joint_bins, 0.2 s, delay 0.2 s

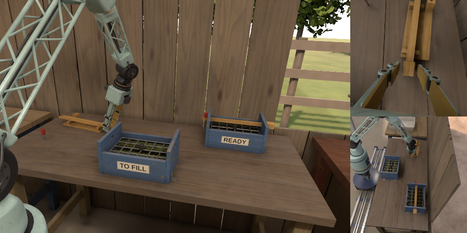R joints 5 41 105 34 38 -114, 803 52 48, 5 34 -94, 99 -15 0, 60. Torso joints 57. Base. Camera -301 -507 580, 92 17 -37, 19 -98 4

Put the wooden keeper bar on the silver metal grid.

128 128 128 128 128 128 35 128 128 128 128
